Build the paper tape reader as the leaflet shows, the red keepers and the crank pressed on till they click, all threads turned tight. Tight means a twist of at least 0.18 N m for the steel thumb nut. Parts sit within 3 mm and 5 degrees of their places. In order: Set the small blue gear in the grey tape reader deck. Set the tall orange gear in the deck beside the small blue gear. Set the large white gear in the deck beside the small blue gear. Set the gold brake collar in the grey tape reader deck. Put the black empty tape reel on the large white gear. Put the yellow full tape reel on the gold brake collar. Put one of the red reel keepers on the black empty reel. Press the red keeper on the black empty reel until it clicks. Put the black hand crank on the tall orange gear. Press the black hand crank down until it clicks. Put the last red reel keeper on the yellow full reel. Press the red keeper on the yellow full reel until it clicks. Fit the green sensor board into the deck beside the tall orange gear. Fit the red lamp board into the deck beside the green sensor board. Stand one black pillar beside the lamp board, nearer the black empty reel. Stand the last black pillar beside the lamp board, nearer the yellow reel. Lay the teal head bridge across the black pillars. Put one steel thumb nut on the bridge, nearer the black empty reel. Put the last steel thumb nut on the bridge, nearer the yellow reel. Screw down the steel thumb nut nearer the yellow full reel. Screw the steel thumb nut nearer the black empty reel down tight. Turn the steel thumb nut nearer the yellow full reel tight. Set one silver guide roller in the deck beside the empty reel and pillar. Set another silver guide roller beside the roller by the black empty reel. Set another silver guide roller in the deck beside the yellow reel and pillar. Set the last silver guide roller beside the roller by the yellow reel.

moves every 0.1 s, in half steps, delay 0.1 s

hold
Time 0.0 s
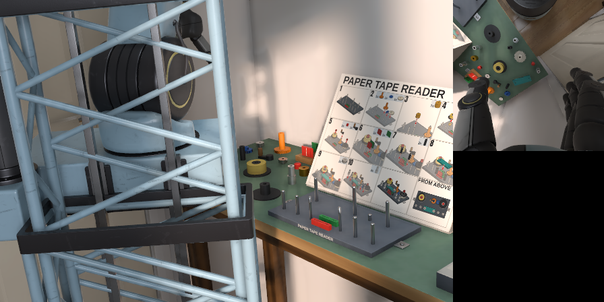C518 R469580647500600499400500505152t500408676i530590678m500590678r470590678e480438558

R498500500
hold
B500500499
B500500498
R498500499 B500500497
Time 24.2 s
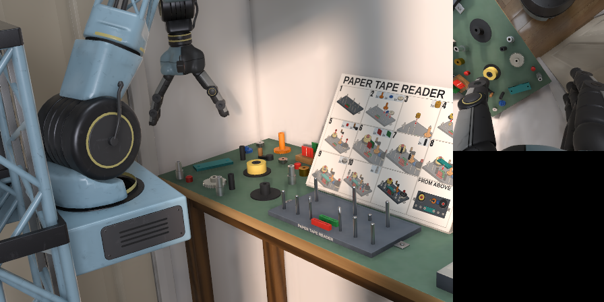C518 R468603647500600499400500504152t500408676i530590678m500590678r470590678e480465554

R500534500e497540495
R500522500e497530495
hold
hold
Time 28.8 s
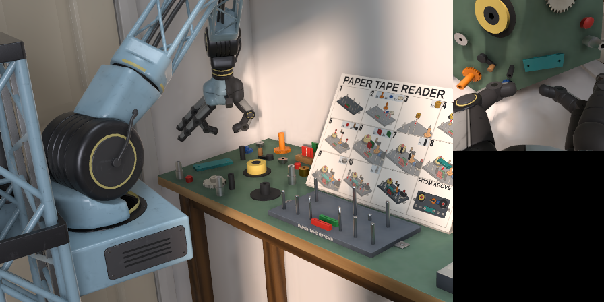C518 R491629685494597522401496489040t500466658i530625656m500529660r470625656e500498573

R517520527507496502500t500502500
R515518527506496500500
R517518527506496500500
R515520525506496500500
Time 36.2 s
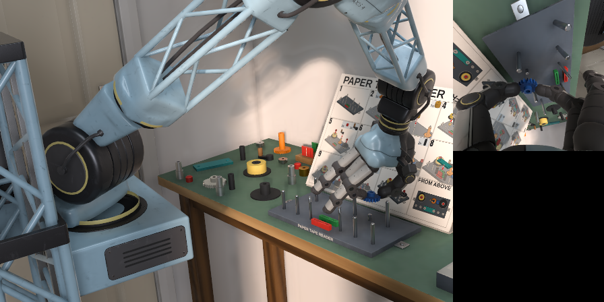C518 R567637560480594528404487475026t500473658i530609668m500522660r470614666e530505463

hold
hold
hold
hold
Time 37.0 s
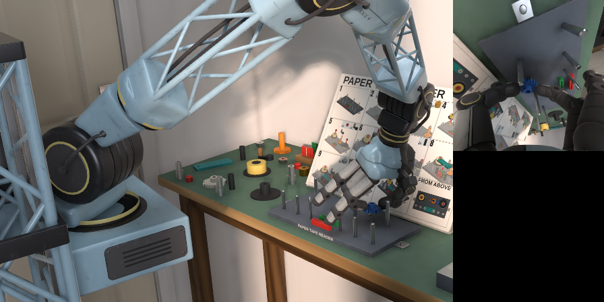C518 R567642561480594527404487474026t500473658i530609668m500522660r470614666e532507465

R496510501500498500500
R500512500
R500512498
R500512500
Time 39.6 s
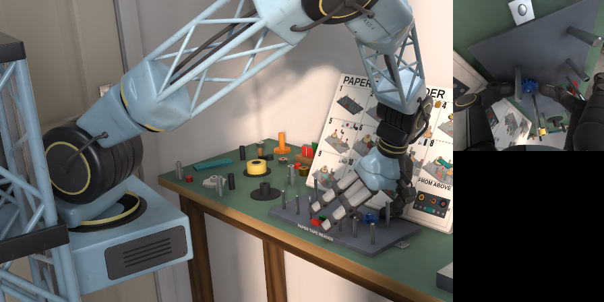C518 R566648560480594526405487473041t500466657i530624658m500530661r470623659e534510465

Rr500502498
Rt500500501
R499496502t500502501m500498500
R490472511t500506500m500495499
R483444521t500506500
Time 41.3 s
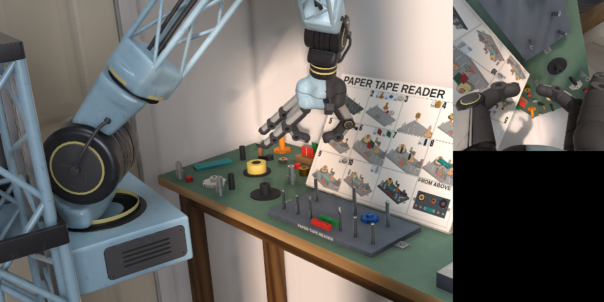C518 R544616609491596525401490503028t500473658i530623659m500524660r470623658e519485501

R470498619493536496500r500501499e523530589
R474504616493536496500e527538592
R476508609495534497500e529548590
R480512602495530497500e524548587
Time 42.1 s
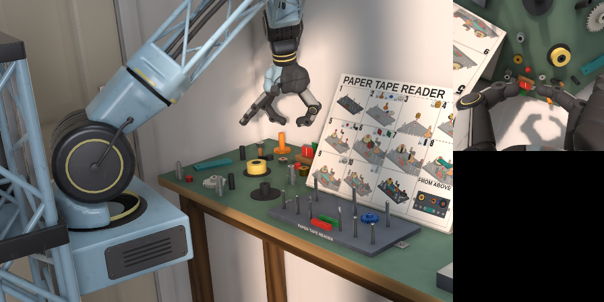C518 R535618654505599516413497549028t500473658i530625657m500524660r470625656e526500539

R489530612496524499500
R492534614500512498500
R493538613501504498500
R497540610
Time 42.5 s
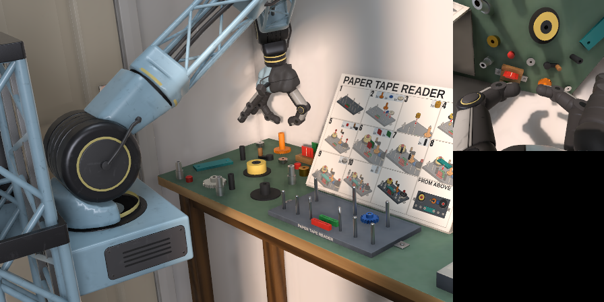C518 R533624676508599510422500562028t500473658i530625657m500524660r470625656e522512563

R499542601
R502542580e486570567
R503534553e492554543
R502520524
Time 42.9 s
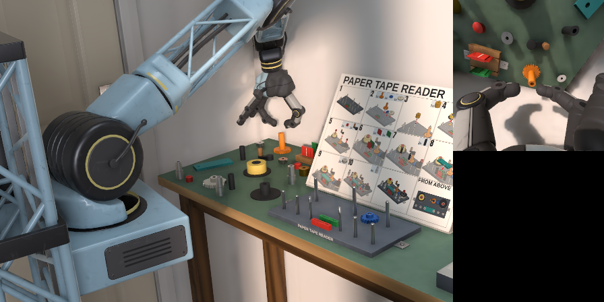C518 R532633696508599510422500563028t500473658i530625657m500524660r470625656e517527581

R501504506
hold
hold
hold
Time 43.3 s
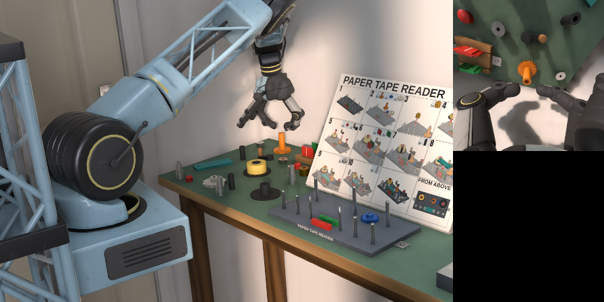C518 R532635700509599511422500563028t500473658i530625657m500524660r470625656e517530583

R501518496
R502536493
R503544495
R500534498
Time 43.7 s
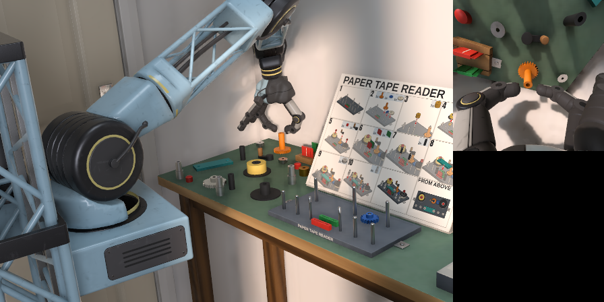C518 R533639699509599511422500563028t500473658i530625657m500524660r470625656e518532583

R498518499
R500508498
hold
Rt500502500m500498500
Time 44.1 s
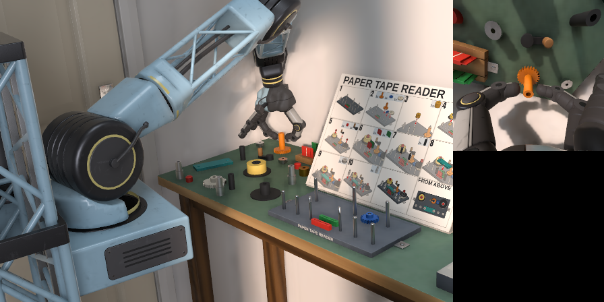C518 R533643699509599511422500562028t500473658i530625657m500524660r470625656e518534584

Rt500505500m500495500
hold
Rt500504500m500495500
Rt500503500m500495500
Rt500503500
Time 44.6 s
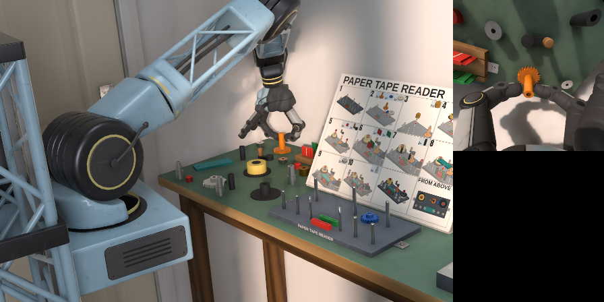C518 R533643699509599511422500562019t500477658i530625657m500520660r470625656e518534584

Rt500503500
Rt500499500m500499500
Rt500500499i500498502m500497498r500498502
Rt500502498i500493506m500494497r500493506
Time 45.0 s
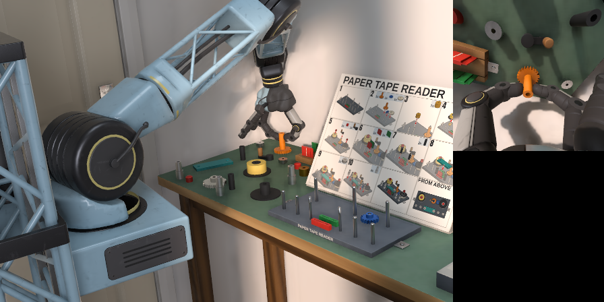C518 R533643699509599511422500562015t500479658i530625657m500517660r470625657e518534584

Rt500504497m500492496r500493506
Ri500493506m500494497r500492506
Rt500505498i500492506m500493497r500492506
Ri500492506r500492506
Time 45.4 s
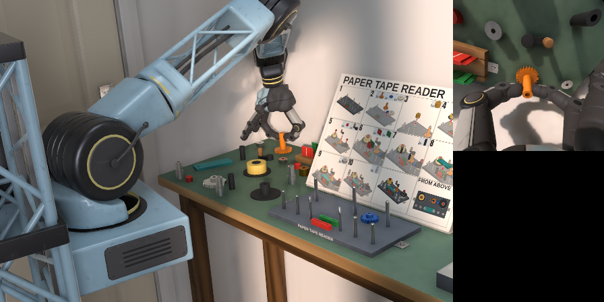C518 R533644699509599511422500562012t500479657i530618663m500515659r470617663e518534584

Ri500492506r500492505
R500496498i500492505r500492505
R502484485i500493504r500492505
R504468468500502500500i500496502r500492505
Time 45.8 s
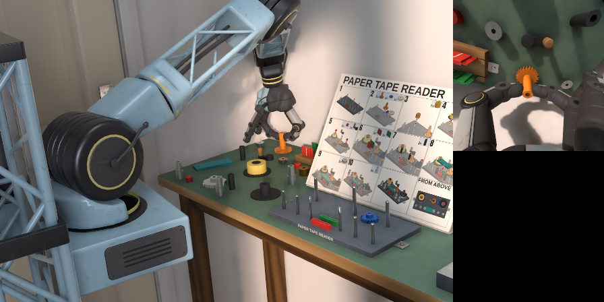C518 R533643699509599511422500562012t500480657i530608670m500515659r470607670e518533584

R509456438500504500500i500495503r500492505
R511454413500506502500i500494503r500493504e523430426
R513458396500508502500e525426411
R514460391500510502500e518426409
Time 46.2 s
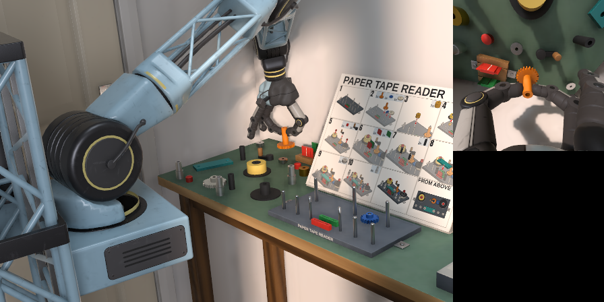C518 R534635685509599511424500565012t500480657i530601674m500515659r470599675e521523574

R512462392499508502500i500496501e510428411
R513464389499508502500e507432412
R515466389499508502500i500496501e502436411
R515468389499508502500e496440410
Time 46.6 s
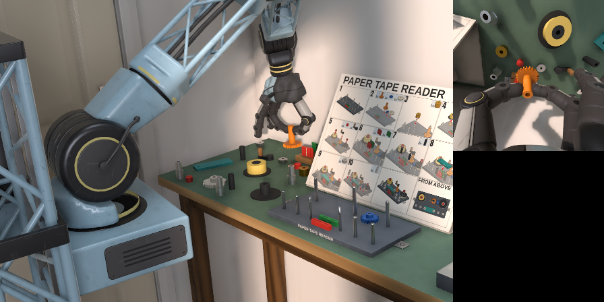C518 R537628663509599512428499569012t500480657i530596675m500515659r470597676e523507555

R516470391499508502500e492444411
R515472389499508502500e488446412
R517474388500508502500e486448411
R517476388500508502500e482452412
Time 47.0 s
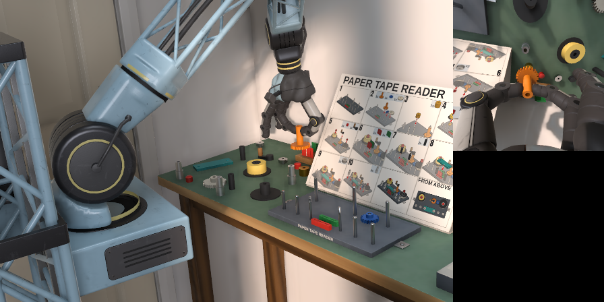C518 R540622640509599511432498573012t500480657i530594676m500515659r470597676e522495537

R520478390498508500500e478456415
R522480389498508500500
R522482391500508502500
R524486389500510502500
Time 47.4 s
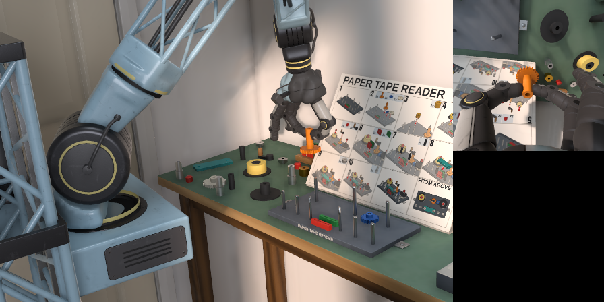C518 R544617618510599511436498577012t500480657i530594676m500515659r470597676e517485519

R526490390499508502500
R528494390498506500500e477478423
R532498391
R537504392
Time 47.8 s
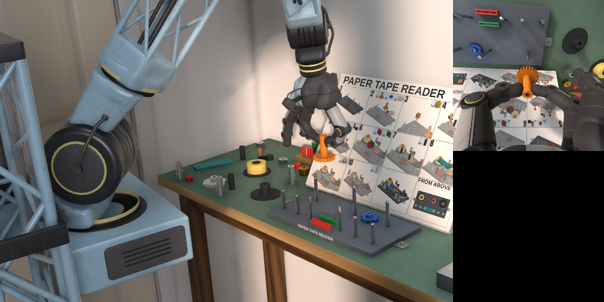C518 R549615595510599511440497580012t500480657i530594676m500515659r470597676e511478503

R538512398
R540520405
R535524427
R525526452
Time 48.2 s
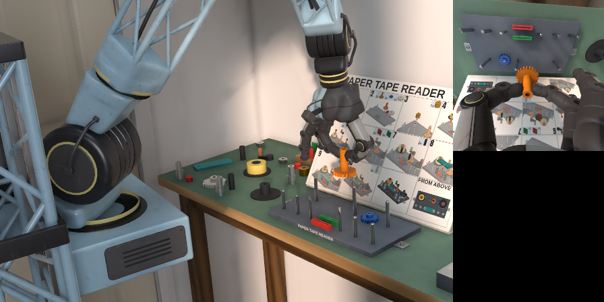C518 R557618574510599511440497580012t500480657i530594676m500515659r470597676e508477489

R513518478e513512484
Re506506492
hold
R500500500
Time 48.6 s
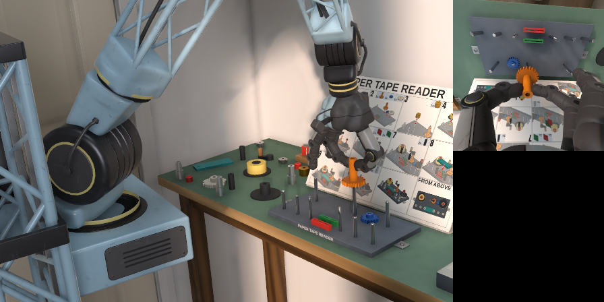C518 R560621570510599511440497580012t500480657i530594676m500515659r470597676e510479485

hold
R502504500500502500500
R500508502
R500510502
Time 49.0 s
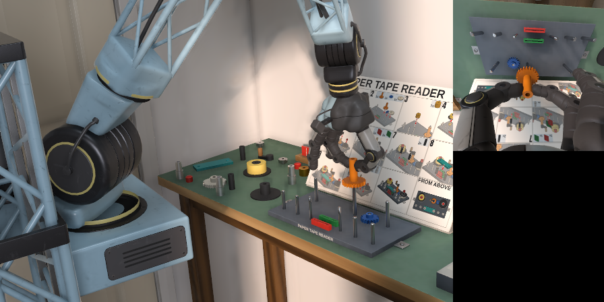C518 R560622570510599511441497580012t500480657i530594676m500515659r470597676e510479485

R500512500
R500510500
R500512500
R500518500
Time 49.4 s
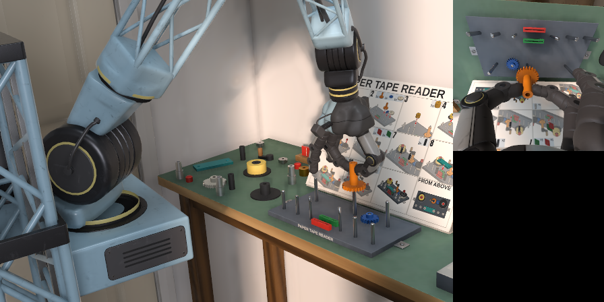C518 R560624570510599511441497581012t500480657i530594676m500515659r470597676e511480486

R500528500
R500546500
R500560500
R498558500
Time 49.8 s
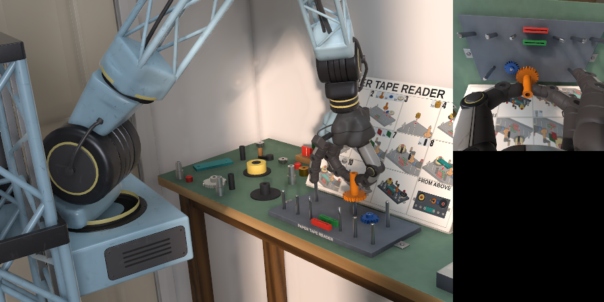C518 R560632570510599511441497581012t500480657i530594676m500515659r470597676e515482488

R498544500
R498526499500500500500
R500516500
R500508500
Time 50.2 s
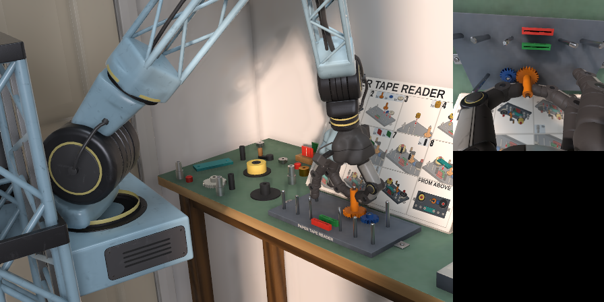C518 R560640570510599511441497581012t500480657i530594676m500515659r470597676e520486492

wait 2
Rt500503499m500494497
Rt500501500m500498499
Rt500499500m500501500
hold
Rt500499500m500501500
Rt500499500m500501500
Rt500497500i500504498m500504500r500503498
Rt500492501i500512494m500508500r500511494
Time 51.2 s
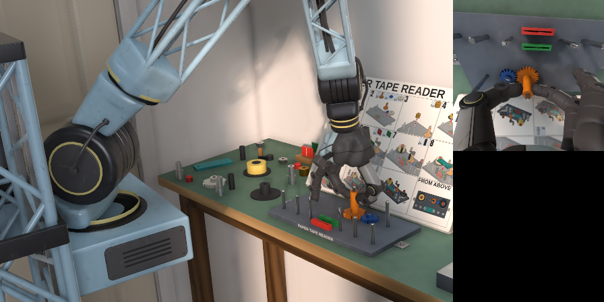C518 R560641570510599511441497581015t500478657i530594676m500517660r470597676e520487493

Rt500493500i500516491m500507500r500517490
Rt500496500i500521488r500516490
Rt500499500i500515491r500514490
Rt500501500i500511492r500511491
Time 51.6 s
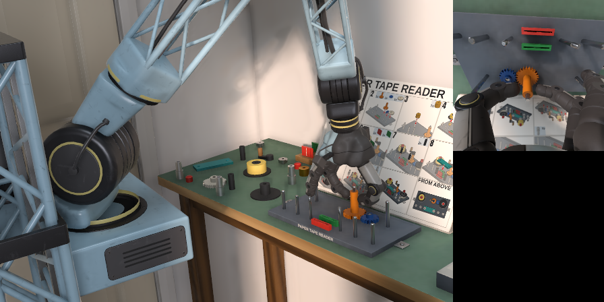C518 R560641570510599511441497581029t500472658i530610668m500524660r470612667e520487493

Ri500507494r500509493
Ri500506495
Rr500503497
hold
